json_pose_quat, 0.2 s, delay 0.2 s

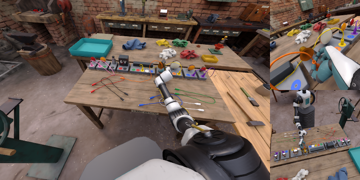R 630 -546 848, 79 5 -62, 9 -100 3, 3, tips 21 33 106, 21 57 107, 7 45 63, -10 42 56, -22 42 51. Base. Camera 100 -36 1390, 57 -27 -78, -39 -92 3
{"arm": {"position": [0.630, -0.546, 0.848], "rotation": [0.004, -0.898, -0.048, -0.438], "gripper": 0.003, "thumb": [0.021, 0.033, 0.106], "index": [0.021, 0.057, 0.107], "middle": [0.007, 0.045, 0.063], "ring": [-0.010, 0.042, 0.056], "little": [-0.022, 0.042, 0.051]}, "base": [0.000, 0.000, 0.000]}

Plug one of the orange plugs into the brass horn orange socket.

{"arm": {"position": [0.629, -0.547, 0.842], "rotation": [-0.024, -0.898, -0.060, -0.436], "gripper": 0.000, "thumb": [0.020, 0.048, 0.098], "index": [0.022, 0.041, 0.096], "ring": [-0.011, 0.043, 0.056], "little": [-0.021, 0.042, 0.051]}}
